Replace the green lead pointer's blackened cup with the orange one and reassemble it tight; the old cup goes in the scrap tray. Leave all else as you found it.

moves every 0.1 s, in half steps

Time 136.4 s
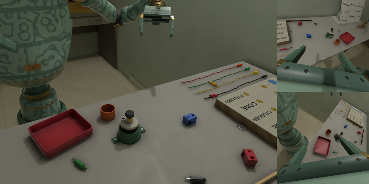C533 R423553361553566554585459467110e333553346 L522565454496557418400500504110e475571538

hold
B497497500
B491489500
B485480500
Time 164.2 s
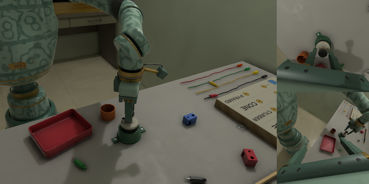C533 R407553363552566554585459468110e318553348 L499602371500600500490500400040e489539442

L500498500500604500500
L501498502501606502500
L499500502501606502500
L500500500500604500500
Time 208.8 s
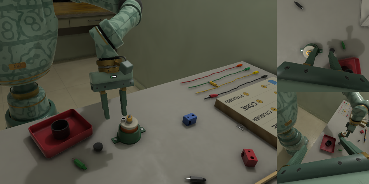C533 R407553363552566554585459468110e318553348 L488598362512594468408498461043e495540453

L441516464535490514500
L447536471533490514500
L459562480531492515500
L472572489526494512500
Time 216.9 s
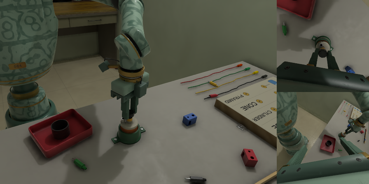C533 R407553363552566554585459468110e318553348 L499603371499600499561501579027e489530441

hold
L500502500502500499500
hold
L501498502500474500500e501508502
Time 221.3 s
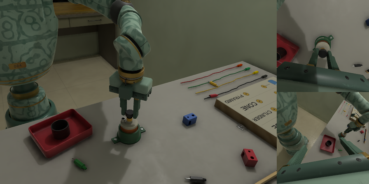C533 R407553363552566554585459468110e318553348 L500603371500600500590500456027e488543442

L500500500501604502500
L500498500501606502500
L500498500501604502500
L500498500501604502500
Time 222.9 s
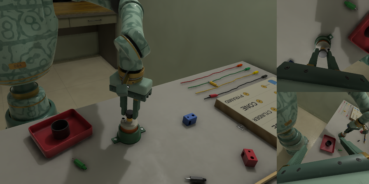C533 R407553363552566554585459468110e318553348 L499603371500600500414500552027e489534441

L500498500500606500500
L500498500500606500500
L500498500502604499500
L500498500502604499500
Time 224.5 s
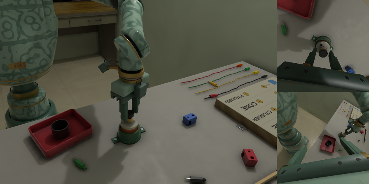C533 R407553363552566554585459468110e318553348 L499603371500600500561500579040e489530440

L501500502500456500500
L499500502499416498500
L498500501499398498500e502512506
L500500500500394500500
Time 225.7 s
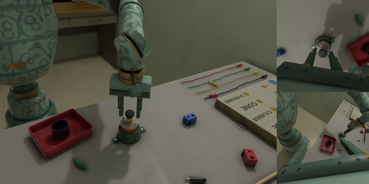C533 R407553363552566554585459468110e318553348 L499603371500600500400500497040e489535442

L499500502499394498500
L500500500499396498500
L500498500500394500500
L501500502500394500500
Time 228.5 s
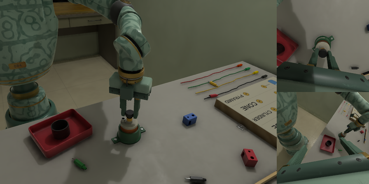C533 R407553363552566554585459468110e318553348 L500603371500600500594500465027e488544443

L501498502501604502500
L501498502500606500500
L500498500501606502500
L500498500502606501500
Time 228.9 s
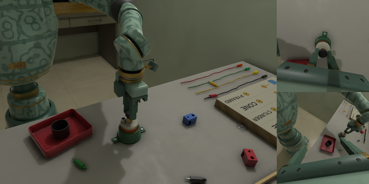C533 R407553363552566554585459468110e318553348 L500603371500600500539500408027e489541443

L501498502502604499500
L501498502502604501500
L501498502502606501500
L501498502502604499500
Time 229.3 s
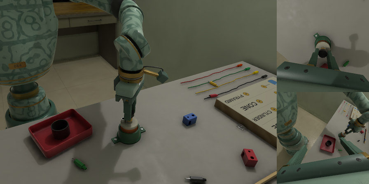C533 R407553363552566554585459468110e318553348 L499603371500600499461499408027e489539442

L500498500502606499500
L502498499502604499500
L502498499502604499500
L502498499502604499500e498496494
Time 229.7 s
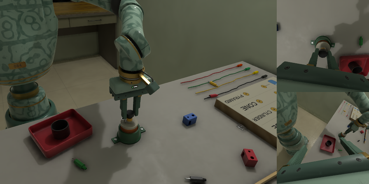C533 R407553363552566554585459468110e318553348 L499603371499600499407499464027e489536442

L502498499502606499500
L502498499502606499500
L500498500500606500500
L500498500500606500500
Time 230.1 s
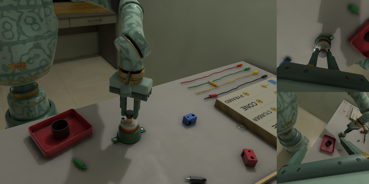C533 R407553363552566554585459468110e318553348 L499603371500600500410500543027e489535441

L500498500500606500500
L500498500500606500500
L500498500500606500500
L500498500500606500500
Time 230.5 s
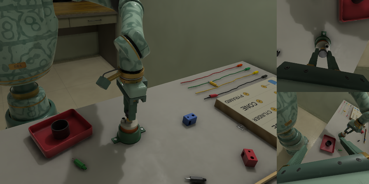C533 R407553363552566554585459468110e318553348 L499603371500600500468500595027e489533441

L500498500500606500500
L500498500502606499500
L500498500502606499500
L500498500501596502500
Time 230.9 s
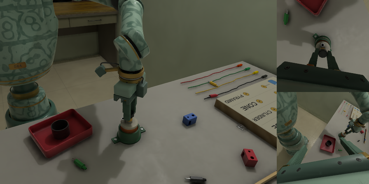C533 R407553363552566554585459468110e318553348 L499603371500600499546500589027e489531441

L500498500502560501500
L500498500502522499500
hold
hold
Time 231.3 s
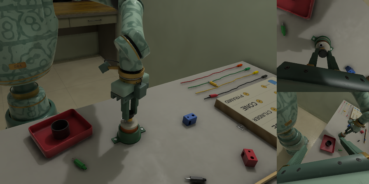C533 R407553363552566554585459468110e318553348 L499603371500600500562500579027e489531441

L500498500500498500513
hold
hold
hold
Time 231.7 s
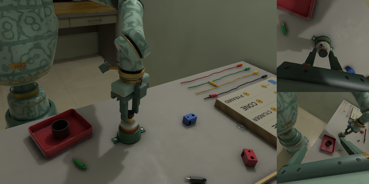C533 R407553363552566554585459468110e318553348 L499603371500600500561500579040e489531441

L498498501502474499500
L498498501499430498500
L501500502499402498500
L501500502500392500500
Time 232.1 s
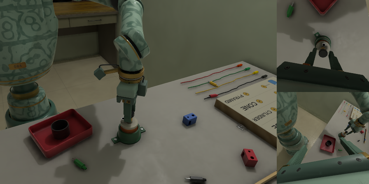C533 R407553363552566554585459468110e318553348 L500603371500600500510500600040e489531441

L498500501500390500500
L498500501499392498500
L501498502499392498500e502514506
L501498502498392499500
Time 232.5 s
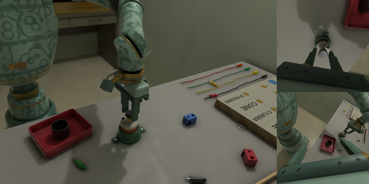C533 R407553363552566554585459468110e318553348 L500603371500600500433500574040e489533441

L501500502499390498500
L498500501499390498500
L498500499499392498500
L500500500499390498500
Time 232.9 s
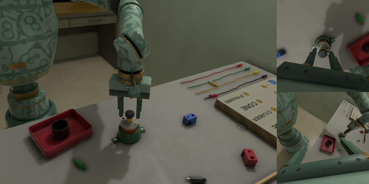C533 R407553363552566554585459468110e318553348 L499603371500600501400500500040e489535441

L500498500498392499500
L499498502498390501500
L499498502500392500500
L500500500499392498500
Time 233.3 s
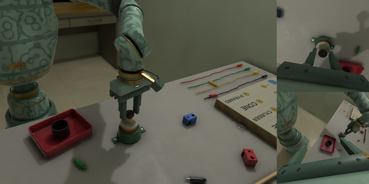C533 R407553363552566554585459468110e318553348 L500603371500600500433500426040e489537442

L500500500499390498500
L499498502500390500500
L499498502500390500500
L500500500499390498500
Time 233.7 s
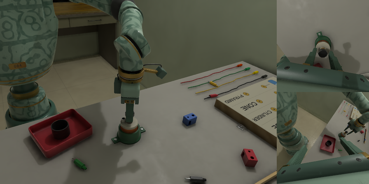C533 R407553363552566554585459468110e318553348 L499603371500600500511500401040e489540442

L500500500499392498500
L498500501500392500500
L499498502500390500500
L499498502499390498500
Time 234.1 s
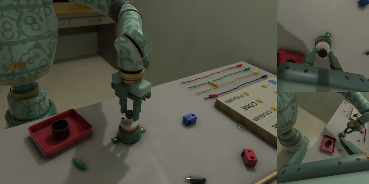C533 R407553363552566554585459468110e318553348 L499603371500600500581500442040e489542442

L498500501499416498500
L500500500500460500500
hold
hold
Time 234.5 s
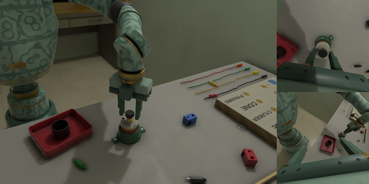C533 R407553363552566554585459468110e318553348 L499603371500600500594500467040e488543442

L498498501500502500460
hold
hold
hold
L498498501500524500500
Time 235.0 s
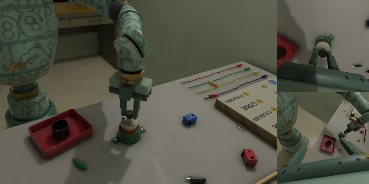C533 R407553363552566554585459468110e318553348 L499603371500600500594500466027e488543442

L499498502500566500500e501500498
L499498502500594500500
L501498502501600502500
L501498502501602502500
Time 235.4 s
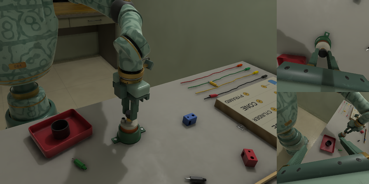C533 R407553363552566554585459468110e318553348 L499603371500600500564500423027e489542442

L501498502500602500500
L501498502500604500500
L501498502501602502500
L501498502502602501500
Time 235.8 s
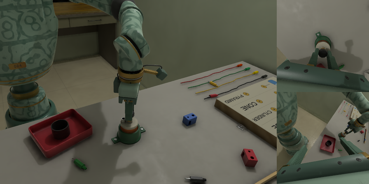C533 R407553363552566554585459468110e318553348 L499603371500600499490499400027e489539443

L501498502502602499500
L501498502502602499500
L502498501502602501500
L502498501502604501500
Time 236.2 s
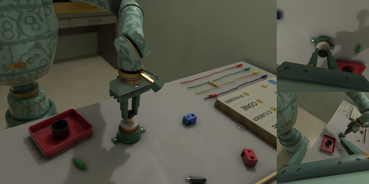C533 R407553363552566554585459468110e318553348 L499603371500600500417500444027e489537442

L502498499502602499500
L502498499500604500500
L502498499500602500500
L502498499500604500500
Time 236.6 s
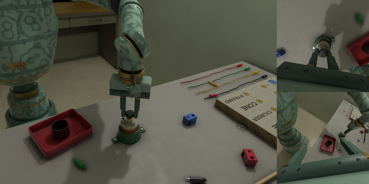C533 R407553363552566554585459468110e318553348 L499604371500600500400500510027e489535442

L502498499500604500500
L502498499502578499500
L502498499502538499500
L502498499500510500500
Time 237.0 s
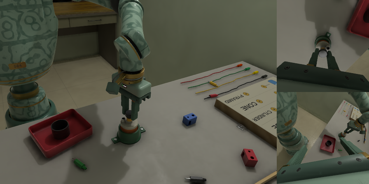C533 R407553363552566554585459468110e318553348 L500604371500600500427500568027e489533441

hold
hold
L502498499500538500500
L502498499502580499500
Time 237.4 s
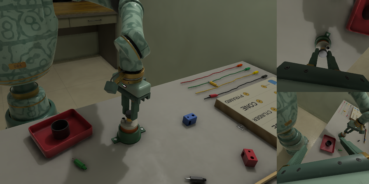C533 R407553363552566554585459468110e318553348 L500604371500600499436501577027e489533441

L499498498502594499500
L499498498502594501500
L500498500502596501500
L499498498500592500500
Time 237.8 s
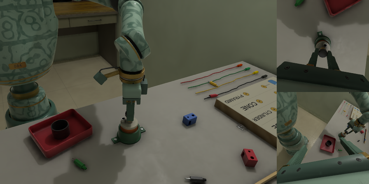C533 R407553363552566554585459468110e318553348 L499604371500600500501500600028e489531441

L500498500500560500500
hold
hold
hold
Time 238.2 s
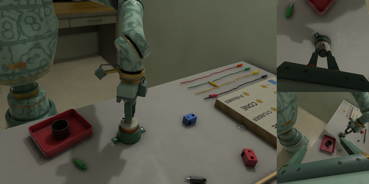C533 R407553363552566554585459468110e318553348 L500604371500600500525500597027e489531440

L498498501500506500519
hold
hold
hold
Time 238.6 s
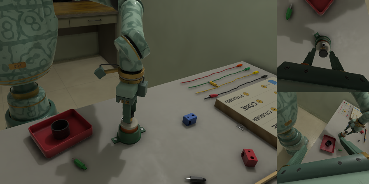C533 R407553363552566554585459468110e318553348 L499603371500600500527500596046e489531440

L500496500
L500476500
L499452502498500499506
L496434509491492498500e524470535
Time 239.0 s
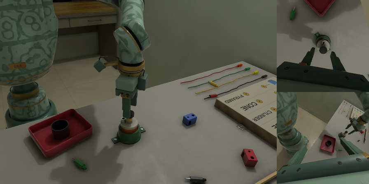C533 R407553363552566554585459468110e318553348 L499598371501600499527501596052e490528441

L494430518484486496507
L494444522478480495500
L492460525474478495507
L493474527472478495500
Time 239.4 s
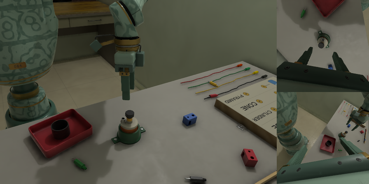C533 R407553363552566554585459468110e318553348 L498585376506598481512518598066e497523456

L492476525472478495504
L491480521479480497500
L493486514485486498500
L496494507
